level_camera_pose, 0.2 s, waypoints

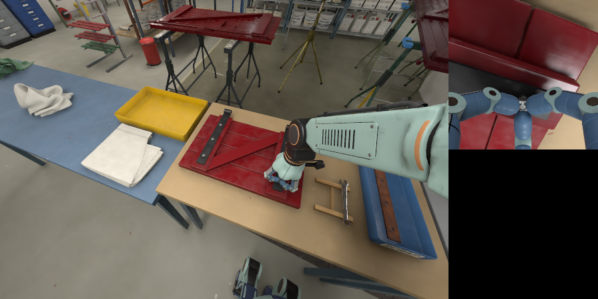R 196 530 243, 0 100 0, -53 0 -85, 7, tips 0 -13 132, 11 6 132, -8 5 132. Base. Camera 582, 0 81 58, 100 0 0
R549632311500600500447500415007t500500500i500500500m500500500 B500500500

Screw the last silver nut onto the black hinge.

R549633311500600500414500450000t500507495i490493492m509495493
